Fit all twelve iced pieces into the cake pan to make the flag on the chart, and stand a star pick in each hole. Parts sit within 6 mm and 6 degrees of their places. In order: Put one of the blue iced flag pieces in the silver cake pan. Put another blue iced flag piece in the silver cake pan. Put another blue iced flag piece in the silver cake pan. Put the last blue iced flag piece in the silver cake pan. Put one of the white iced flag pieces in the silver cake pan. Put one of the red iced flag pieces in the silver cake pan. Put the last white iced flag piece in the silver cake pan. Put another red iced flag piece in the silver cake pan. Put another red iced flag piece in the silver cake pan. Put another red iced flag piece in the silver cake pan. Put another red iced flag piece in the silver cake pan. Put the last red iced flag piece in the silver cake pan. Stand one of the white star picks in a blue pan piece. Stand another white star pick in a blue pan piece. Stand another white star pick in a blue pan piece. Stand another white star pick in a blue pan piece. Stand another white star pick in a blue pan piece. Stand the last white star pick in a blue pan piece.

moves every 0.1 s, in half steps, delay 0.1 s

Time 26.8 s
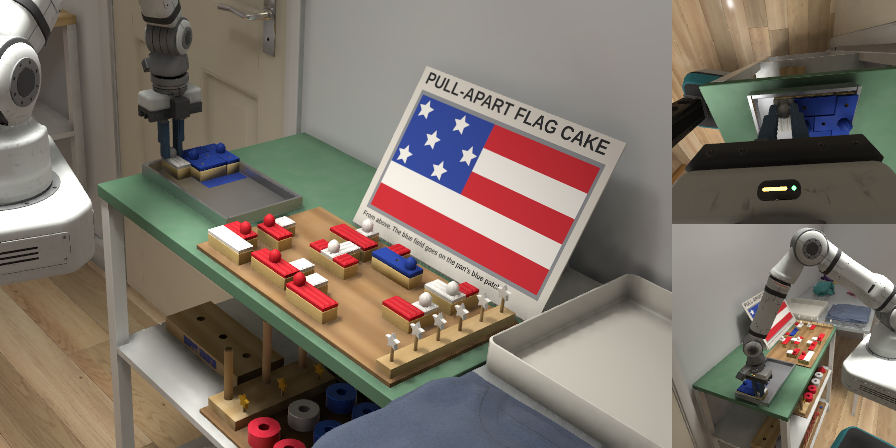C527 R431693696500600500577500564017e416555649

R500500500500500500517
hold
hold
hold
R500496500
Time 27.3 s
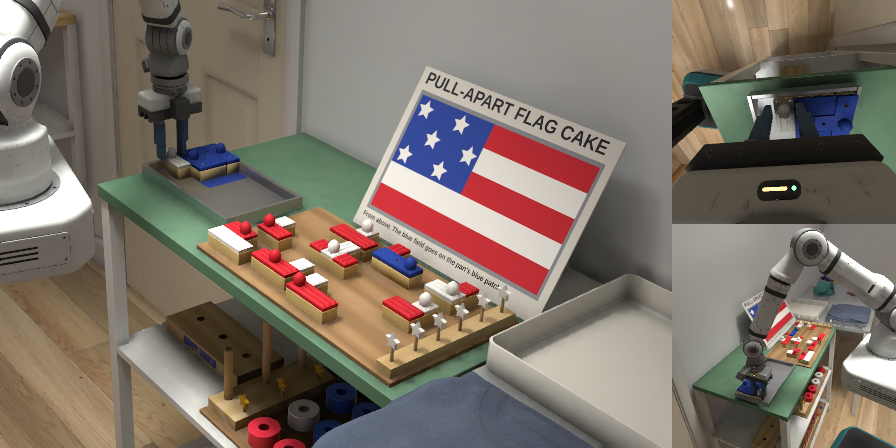C527 R431693696500600500577500564034e416555649

R500476500
R504454496500502500500
R526448474500512500500
R551458451500522500500
R576476429500532500500
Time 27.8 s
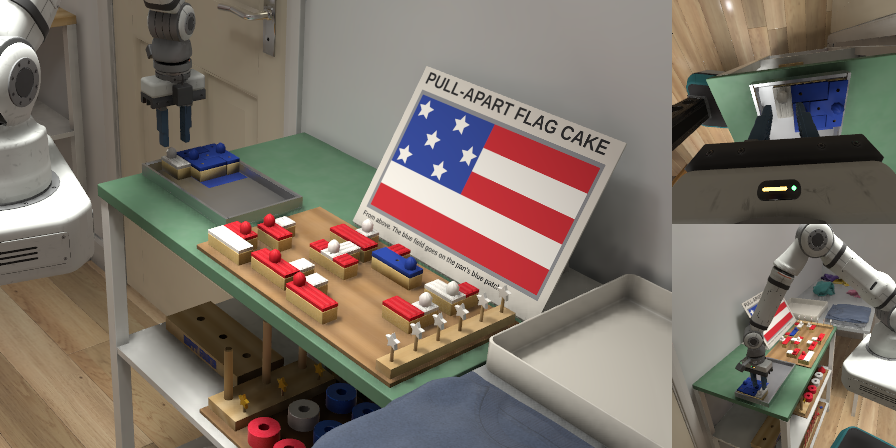C527 R436684691500600500582500558034e417548642

R589488416500538500500
R596496410500540500500
R596498408500540500500
R596500408498540500500
R596500408498540498500
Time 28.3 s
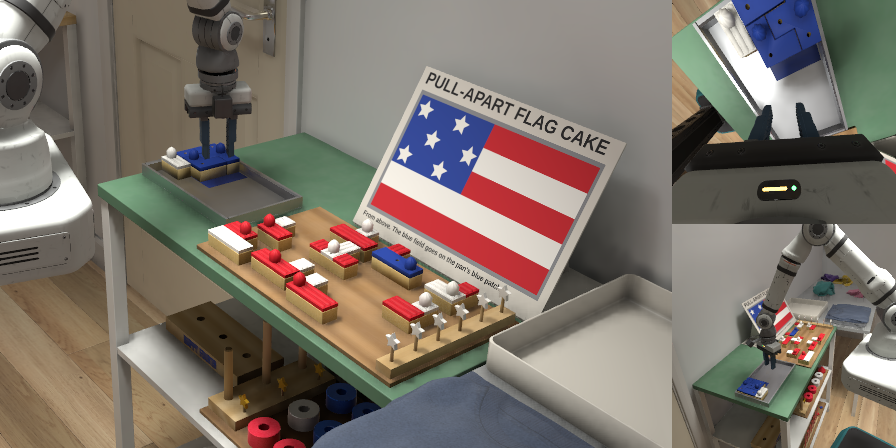C527 R460682668499600500597500526034e433544629

R598500409498540498500
R596500408500542500500
R596500408500542500500
R596500408500540498500
R596500410498540498500
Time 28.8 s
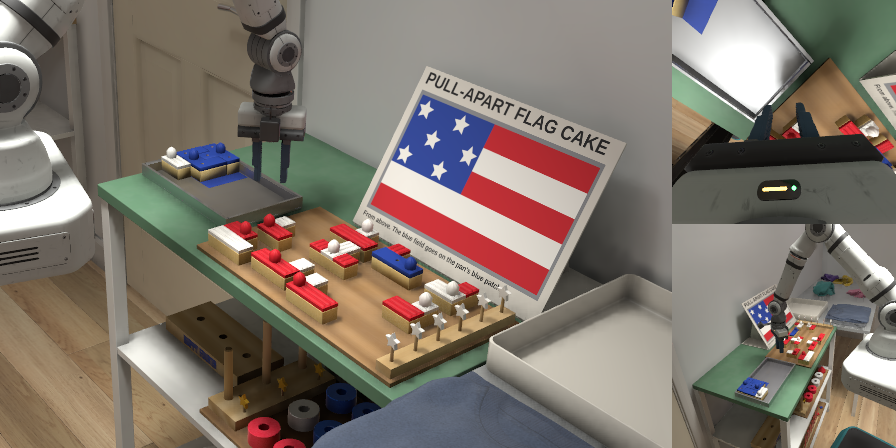C527 R486682645500600501599500489034e447544615

R596500410498540500500
R596500410498540500500
R598500409500540498500
R596500408500540498500
R596500408498540500500
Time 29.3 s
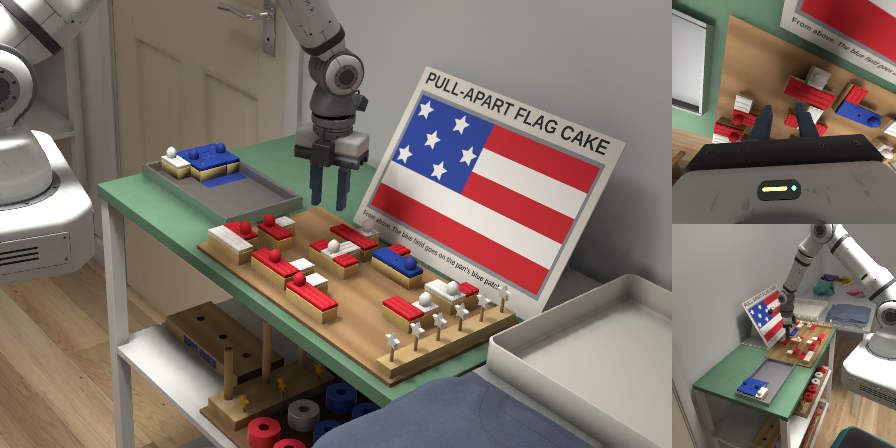C527 R511683621500600501589500454034e460548600

R596500410498542500500
R595500412500540498500
R587504418500536498500
R576508429498532500500
R553516451498522500500
